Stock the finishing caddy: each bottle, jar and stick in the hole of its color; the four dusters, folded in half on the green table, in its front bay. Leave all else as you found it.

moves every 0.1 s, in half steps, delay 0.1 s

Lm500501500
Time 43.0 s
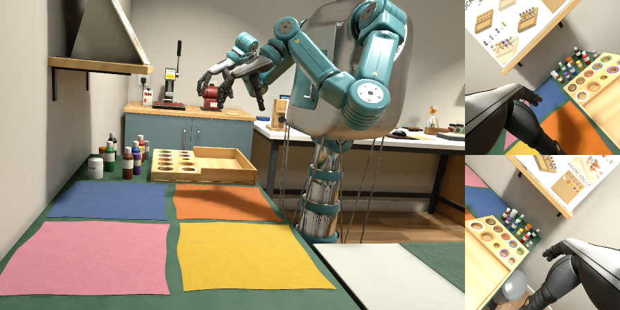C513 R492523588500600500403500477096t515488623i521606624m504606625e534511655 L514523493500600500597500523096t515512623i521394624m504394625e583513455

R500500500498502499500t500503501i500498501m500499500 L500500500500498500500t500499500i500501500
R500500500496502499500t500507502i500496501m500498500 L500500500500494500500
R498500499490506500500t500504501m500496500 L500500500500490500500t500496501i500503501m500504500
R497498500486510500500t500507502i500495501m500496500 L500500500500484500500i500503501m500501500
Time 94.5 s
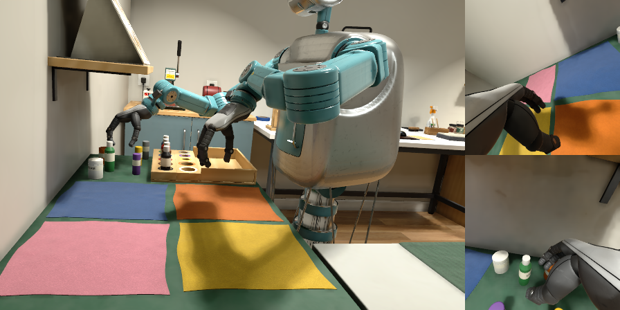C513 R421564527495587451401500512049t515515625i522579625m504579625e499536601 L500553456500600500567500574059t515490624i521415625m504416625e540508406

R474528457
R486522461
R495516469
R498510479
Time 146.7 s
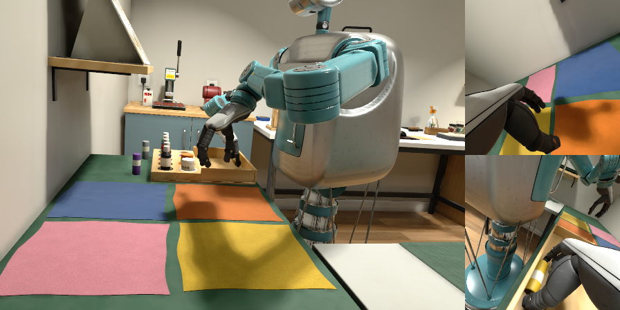C513 R516580566531595506519500402046t515504624i515585625m506543575e529519646 L500553456500600500567500574059t515490624i521415625m504416625e540508406

Rt500506500i500495500
Rt500503500i500497500
Rt500507500i501493500m500500498
Rt500509501i501491500m500500497
Rm500500497
Rt500510500m500500497
Rm500500497
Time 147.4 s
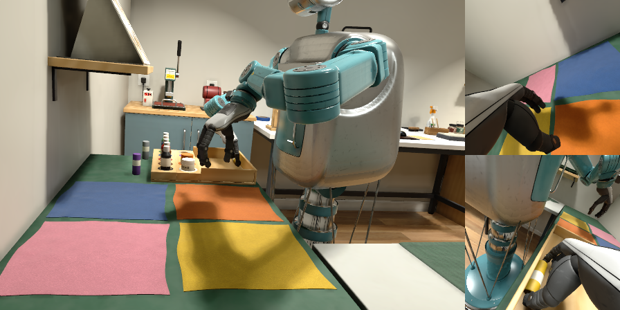C513 R516580566531595506519500402042t515506625i515582625m506543572e529519646 L500553456500600500567500574059t515490624i521415625m504416625e540508406

Rm500500497
hold
R500500500m500500497
R497494498
R492486497m501500497
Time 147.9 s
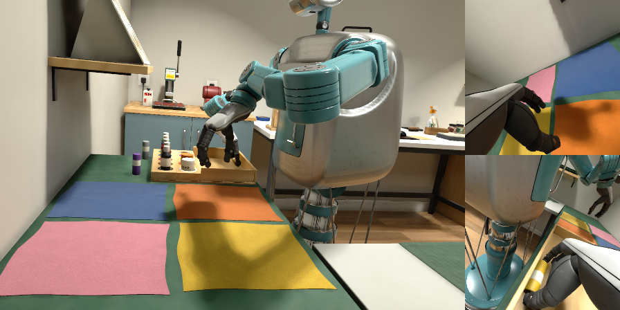C513 R516580566531595506519500402042t515506624i515583626m506543567e529519646 L500553456500600500567500574059t515490624i521415625m504416625e540508406

R488484496500506500500
R484486498500512500500i500491499m500501497
R484490498500518500500
R484494498500522500500
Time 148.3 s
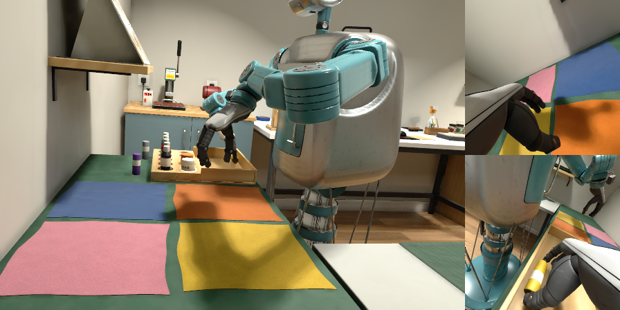C513 R513576565531595504513500401042t515506624i515582625m507544564e528518647 L500553456500600500567500574059t515490624i521415625m504416625e540508406

R483498500500524500500
R481498499500524500500
R481498499500524500500
R482496497499524502500
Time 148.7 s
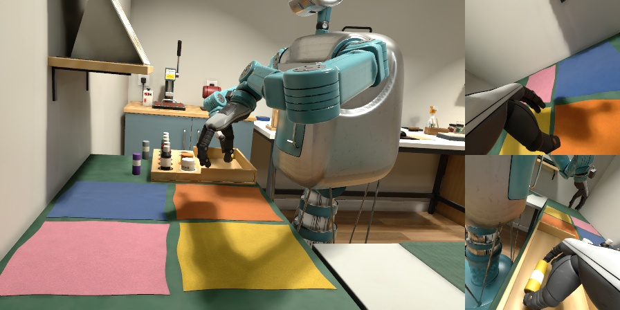C513 R510576565531595499495500400042t515506624i515582625m506544563e529515648 L500553456500600500567500574059t515490624i521415625m504416625e540508406

R484496498499524502500
R486498500500524500500
R487500498500524500500
R488500496500524500500
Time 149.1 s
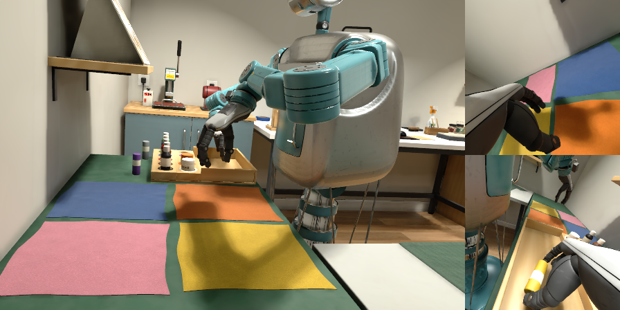C513 R506575564530595493477500403042t515506624i515582625m506544563e531512650 L500553456500600500567500574059t515490624i521415625m504416625e540508406

R487500498500524500500
R487500498500522500500
R490502497500522500500
R490502497500524500500
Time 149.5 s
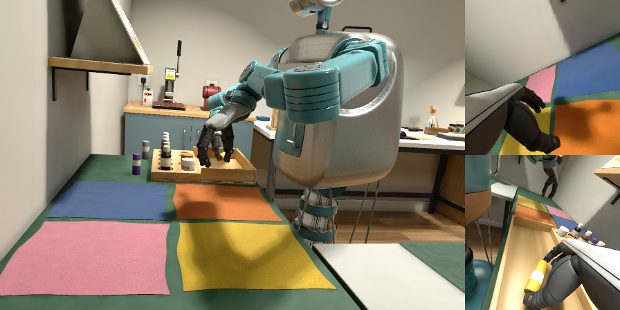C513 R503575563529595488461500408042t515506624i515582625m506544563e532510651 L500553456500600500567500574059t515490624i521415625m504416625e540508406

R488502499500524500500
R488500496500524500500
R488500496500524500500
R487500498499524502500
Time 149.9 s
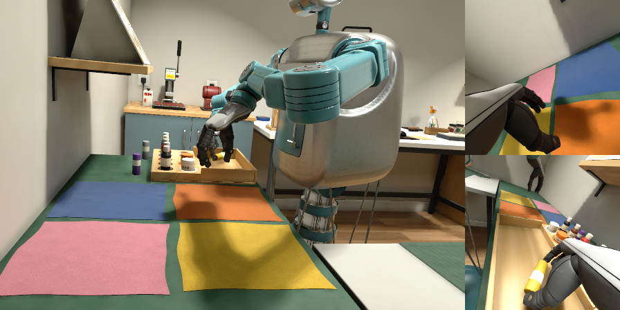C513 R501576562526595483445500416042t515506624i515582625m506544563e533509652 L500553456500600500567500574059t515490624i521415625m504416625e540508406

R488502499500524500500
R490500497500524500500
R490500497500524500500
R488500496500522500500
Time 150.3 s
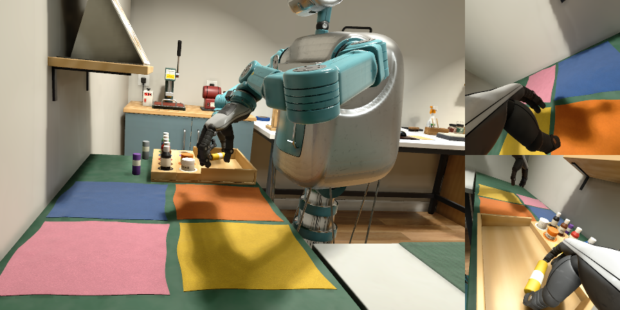C513 R498576562522595478431500427042t515506624i515582625m506544563e534509652 L500553456500600500567500574059t515490624i521415625m504416625e540508406

R490502497500522500500e501506498
R490502497502522501500
R490504497502520501500
R492506497500516500500
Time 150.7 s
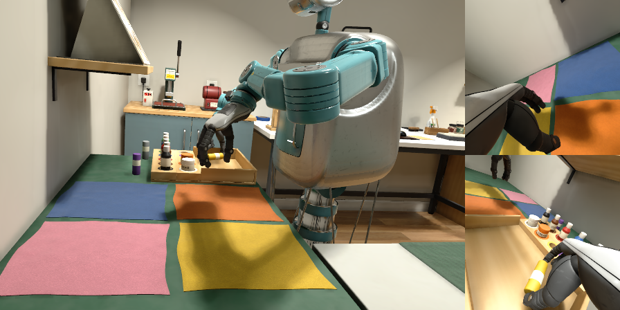C513 R495576561518595476420500439042t515506624i515582625m506544563e535510652 L500553456500600500567500574059t515490624i521415625m504416625e540508406

R496510499500512500500
R498512499
R500510500
R500504500500500500500
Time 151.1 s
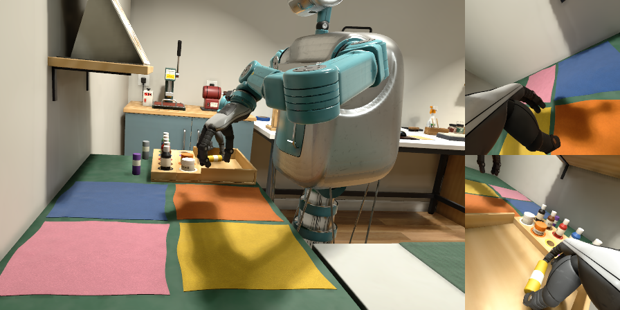C513 R495578561517595474416500445042t515506624i515582625m506544563e536514651 L500553456500600500567500574059t515490624i521415625m504416625e540508406

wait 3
R500502500
R500504500
R500506500
R500506500
